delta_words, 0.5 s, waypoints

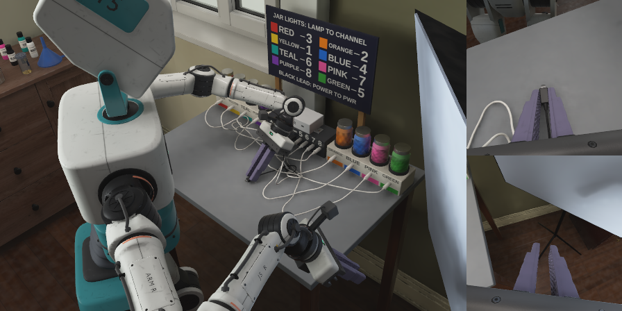R 188 849 632, 62 76 17, 27 0 -96, 17. L -25 1000 1141, -55 78 -30, -48 0 88, 14. Base. Camera 1801, -5 62 78, 100 9 0

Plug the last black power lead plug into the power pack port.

R right 0 L right 6 up 53 away 8 tipnear 3 cw 9 tipright 7 close 14 B500500500
